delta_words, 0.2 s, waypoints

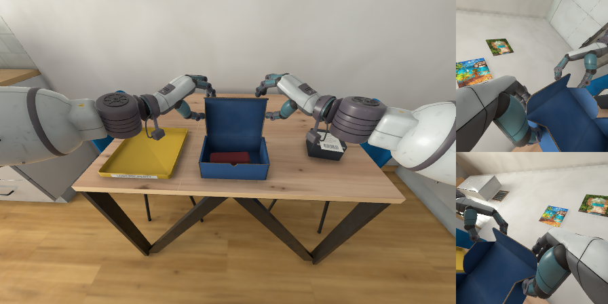R 123 245 509, -44 64 63, -37 -77 52, 54, tips 21 21 153, 30 95 155, 5 96 155. L -76 254 518, 50 65 57, -42 76 -49, 54, tips 22 -21 153, 30 -95 155, 6 -96 154. Base. Head 4 42. Camera 1244, 0 67 74, 100 0 0

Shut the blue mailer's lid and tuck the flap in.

R left 2 down 6 cw 1 close 2t501501500 L down 6 ccw 1 close 1t501498500i501500500m500499500 B500500500
